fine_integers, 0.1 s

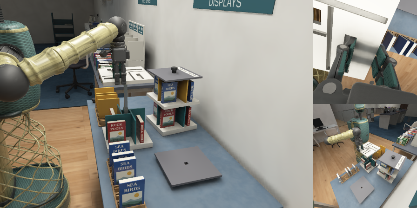R 555 -515 392, 3 3 -100, -9 -100 -3, 45. Base. Camera 275 -1562 725, 38 84 -39, 92 -40 4
55523,-51451,39239,-31098,1440,-437,4480,0,0,0

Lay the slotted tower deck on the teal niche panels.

55508,-51453,38789,-30906,1435,-632,3494,3,0,2
